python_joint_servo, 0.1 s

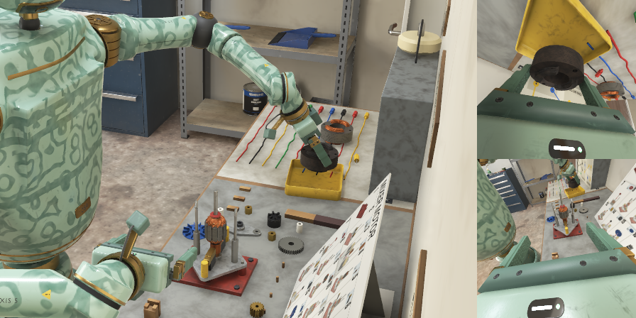R joints 60 72 -63 102 -50 75 -111, 433 -222 211, -4 95 -30, 100 4 0, 110. L joints 88 66 -97 97 72 -73 -84, 567 449 91, 45 26 -85, -51 86 -1, 94. Torso joints 302. Base. Camera 818 -995 823, -27 84 -46, 95 32 2
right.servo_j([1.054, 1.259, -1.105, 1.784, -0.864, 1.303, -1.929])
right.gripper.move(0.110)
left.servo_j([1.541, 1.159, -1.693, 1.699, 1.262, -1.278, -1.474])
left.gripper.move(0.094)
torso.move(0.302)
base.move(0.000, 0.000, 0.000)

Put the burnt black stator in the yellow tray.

right.servo_j([1.054, 1.260, -1.105, 1.784, -0.864, 1.304, -1.931])
left.servo_j([1.531, 1.156, -1.696, 1.707, 1.245, -1.275, -1.455])
left.gripper.move(0.074)
